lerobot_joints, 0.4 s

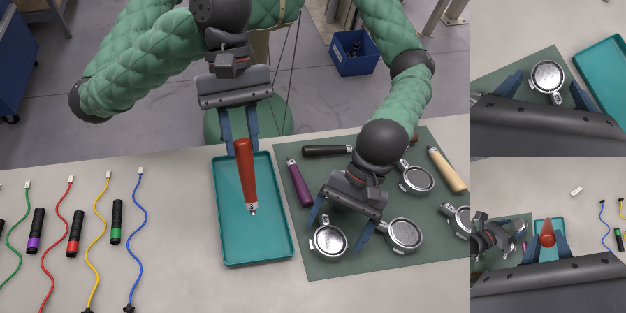R joints 62 43 -32 112 -131 108 42, 828 -322 1102, 59 -4 -81, -7 -100 0, 29. L joints 64 10 -54 80 -128 74 5, 953 -163 890, 40 -46 -79, -76 -65 -1, 92. Torso joints 562. Camera 1113 -421 1506, -55 16 -82, 31 95 -2
{"right_j1.pos": 62.2, "right_j2.pos": 42.9, "right_j3.pos": -31.9, "right_j4.pos": 111.6, "right_j5.pos": -130.7, "right_j6.pos": 107.9, "right_j7.pos": 42.1, "right_grip.pos": 26, "left_j1.pos": 63.9, "left_j2.pos": 9.7, "left_j3.pos": -54.4, "left_j4.pos": 79.8, "left_j5.pos": -127.5, "left_j6.pos": 74.0, "left_j7.pos": 4.9, "left_grip.pos": 84, "t1.pos": 561.8}

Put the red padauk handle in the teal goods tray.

{"right_j1.pos": 59.3, "right_j2.pos": 47.4, "right_j3.pos": -40.6, "right_j4.pos": 114.6, "right_j5.pos": -132.6, "right_j6.pos": 98.0, "right_j7.pos": 48.2, "right_grip.pos": 22, "left_j1.pos": 65.0, "left_j2.pos": 14.4, "left_j3.pos": -52.1, "left_j4.pos": 88.3, "left_j5.pos": -124.7, "left_j6.pos": 79.7, "left_j7.pos": 7.6, "left_grip.pos": 84, "t1.pos": 561.6}
